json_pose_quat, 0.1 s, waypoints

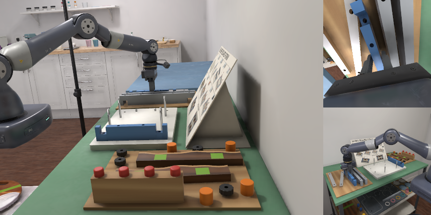R 527 477 42, 1 0 -100, 1 -100 0, 28. Base. Camera 736 -913 379, -12 95 -28, 99 10 -7
{"arm": {"position": [0.527, 0.477, 0.042], "rotation": [0.000, 1.000, 0.004, 0.003], "gripper": 0.028}, "base": [0.000, 0.000, 0.000]}

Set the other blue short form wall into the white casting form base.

{"arm": {"rotation": [0.000, 1.000, 0.000, 0.000], "gripper": 0.000}, "base": [0.001, 0.001, 0.000]}
